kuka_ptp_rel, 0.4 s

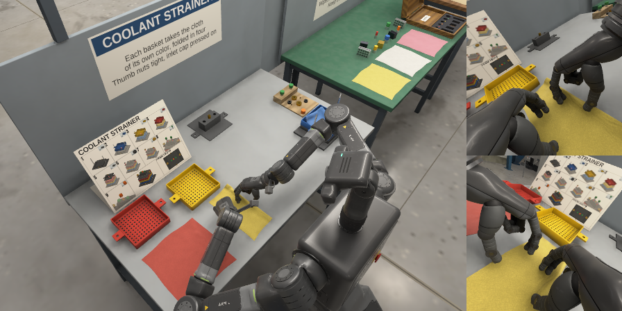R joints 98 39 -114 125 37 -46 95, 415 -24 23, -4 29 -96, 93 36 7, 40, tips 15 19 125, 23 74 126, 6 74 125, -10 41 66, -22 39 60. L joints 49 41 -55 128 42 -73 57, 412 54 35, -4 -30 -95, -94 33 -7, 48, tips 15 -15 125, 24 -79 126, 6 -78 126, -10 -41 65, -21 -39 59. Torso joints 269. Base. Camera -79 569 1188, 46 -48 -75, -72 -69 0

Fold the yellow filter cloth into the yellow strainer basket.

R: PTP_REL {A1 -1.48, A2 -0.18, A3 -0.04, A4 -0.58, A5 -1.55, A6 0.10, A7 0.30}
L: PTP_REL {A1 -1.01, A2 0.22, A3 -0.19, A4 -0.03, A5 -1.06, A6 1.14, A7 0.00}
L: GRIP(49.7)
L: SET_middle({middle_x 0.0, middle_y -0.9, middle_z 0.0})
